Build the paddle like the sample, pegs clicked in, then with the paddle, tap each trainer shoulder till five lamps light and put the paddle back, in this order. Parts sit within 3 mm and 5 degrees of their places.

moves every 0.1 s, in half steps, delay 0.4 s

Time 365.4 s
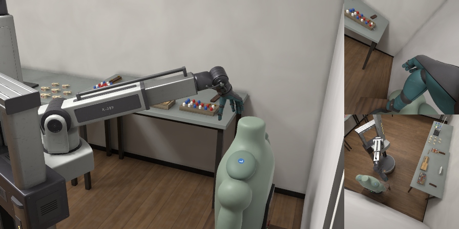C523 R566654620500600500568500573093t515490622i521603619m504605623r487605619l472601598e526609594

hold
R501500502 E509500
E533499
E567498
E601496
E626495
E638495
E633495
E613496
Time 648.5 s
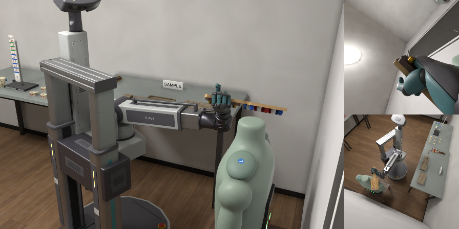C523 R548607584496400505474496403000t517547612i519533574m505528574r494528565l487523577e538660618

R496512505506486484500
R496522508507478475500
R497530510510472469500
R498540511509466461500
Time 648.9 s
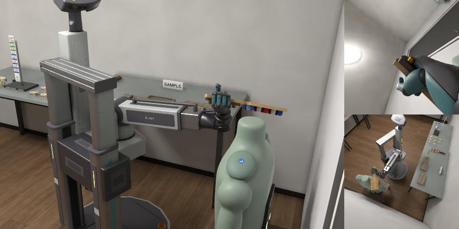C523 R548607584496400505475496403000t517546612i519532574m505528574r494528565l487523577e538660618

R496546512512464457500
R498552514512462455500
R499556516514464454500
R502558516515466452500
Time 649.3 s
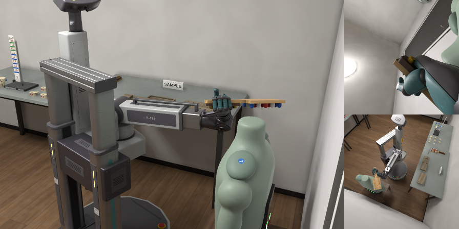C523 R547614585479402497491504400000t517546612i519532574m505528574r494528565l487523577e540662622

R504560519514468451500
R505564521516470450500
R509566523516472450500
R511568526515474448500
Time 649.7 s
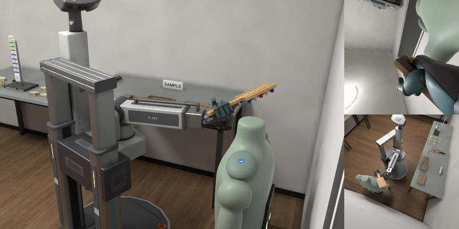C523 R545626587454413481520511403000t517546612i519532574m505528574r494528565l487523577e542665631

R515570528516474447500
R518574532518476446500
R520574535518478446500i499500500
R525576539517482444500
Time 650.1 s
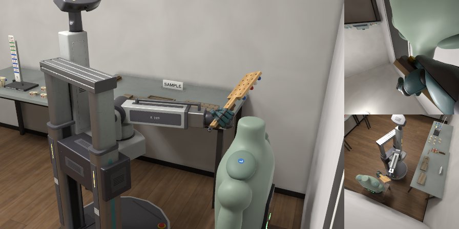C523 R546641590435434461544509411000t517546612i519532574m505528574r494528565l487523577e544668640

R527576542517484444500
R532576546517484444500i500499499
R536576551517486444500i501498498
R541576554517490444500
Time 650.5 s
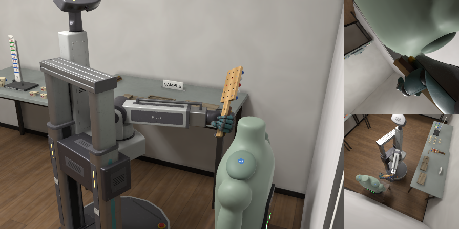C523 R549658596425465444560499420000t517546612i519532574m505528574r494528565l487523577e546671649

R546576558517492444500
R553574561516494442500
R558574562516496442500
R564572562516498442500
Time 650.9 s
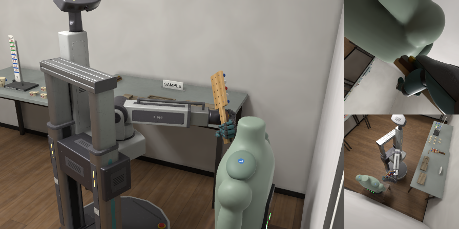C523 R556676605425501434565481426000t517546613i519531573m505528574r495528566l487523577e550675659

R572568564514498444500
R581566565512500445500
R588564565512500445500
R594562563511502443500
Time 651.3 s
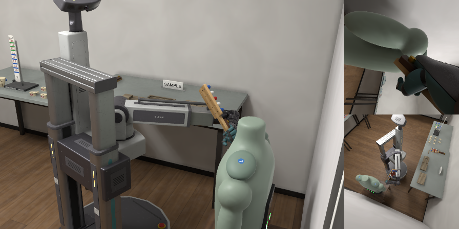C523 R569695619437539433555461426000t517546613i520531573m505528574r495528566l487523577e559681672

R599562557511504443500i499501501
R605562551511504443500l501500499
R607562544514506444500i499501501
R612562533517506444500l501499498
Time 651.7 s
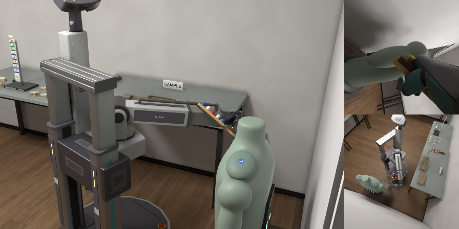C523 R585708631455562436539449423000t517546613i520531573m505528574r495528566l487523577e568685680

R615562517519508447500
R612560492524510451500i501499500
R607556464532510455500
R596548432539508458500
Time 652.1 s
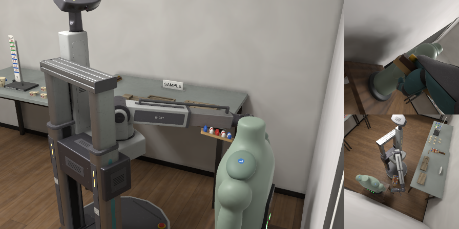C523 R608722641483580443514445418000t517547612i519532574m505528574r495528566l487524578e583692688

R584540408541508461500
R571528386542508463500
R558516375541506464500
R541502378536506467500
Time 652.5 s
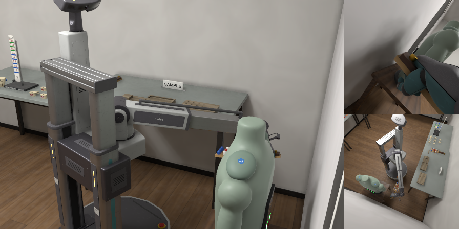C523 R632736638510591459490460409000t517547612i519532574m505528575r495528567l487523577e600697684

R530494393528504473500
R518490418519504479500i499500500
R510490441514502485500i499499500
R502490469
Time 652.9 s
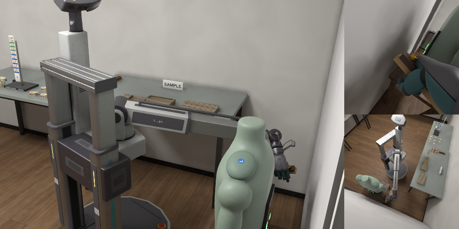C523 R648742616534593483478491403000t517547612i520532574m505528575r495528567l487524578e609696657

R499492488503500500500
hold
R498496501502500506500
hold
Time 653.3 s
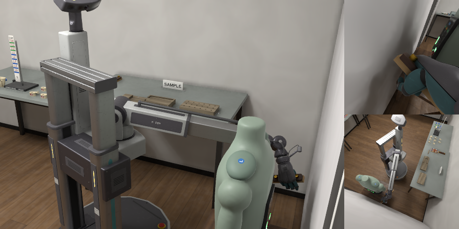C523 R652741601548588494475507403000t517547612i519532574m505528575r494528567l487524578e608694637

R498496501502500506500
hold
hold
R489508520495498511500
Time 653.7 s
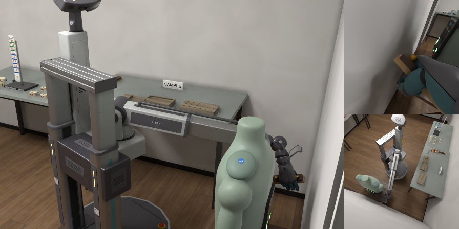C523 R652741601547588494475507403000t517546612i519531574m505528574r494528566l487524578e608693635

R478520538488496518500
R464528560480494524500
R454526574474490529500
R445512585468486535500
